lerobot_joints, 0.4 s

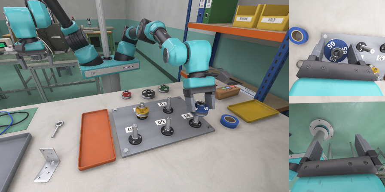R joints 14 9 132 -33 38 12, 402 -429 167, 0 0 -100, 0 -100 0, 94. L joints -13 79 27 -21 50 3, 945 73 96, 48 -13 -87, -25 -97 0, 64. Camera 1194 -289 380, -75 41 -52, 48 88 0
{"right_j1.pos": 13.9, "right_j2.pos": 9.4, "right_j3.pos": 132.4, "right_j4.pos": -32.8, "right_j5.pos": 37.9, "right_j6.pos": 12.2, "right_grip.pos": 100, "left_j1.pos": -12.8, "left_j2.pos": 79.3, "left_j3.pos": 26.6, "left_j4.pos": -21.3, "left_j5.pos": 49.6, "left_j6.pos": 3.4, "left_grip.pos": 68}

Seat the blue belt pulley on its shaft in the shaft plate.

{"right_j1.pos": 13.9, "right_j2.pos": 9.4, "right_j3.pos": 132.4, "right_j4.pos": -32.8, "right_j5.pos": 37.9, "right_j6.pos": 12.2, "right_grip.pos": 100, "left_j1.pos": -12.5, "left_j2.pos": 79.9, "left_j3.pos": 26.8, "left_j4.pos": -21.5, "left_j5.pos": 48.8, "left_j6.pos": 3.5, "left_grip.pos": 59}
